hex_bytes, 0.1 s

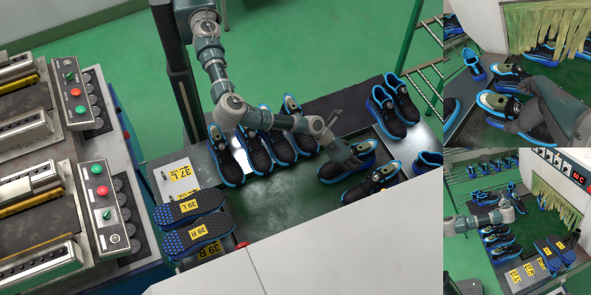R 318 1613 912, 55 79 26, 36 6 -93, 80, tips 15 0 125, 21 94 125, 4 94 125, -12 96 122, -28 96 107. Base. Camera 1711, -10 85 51, 99 11 0

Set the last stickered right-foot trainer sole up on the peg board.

7C78038677F27F97F42A3800800800800800800800800800800800800800800800800800800
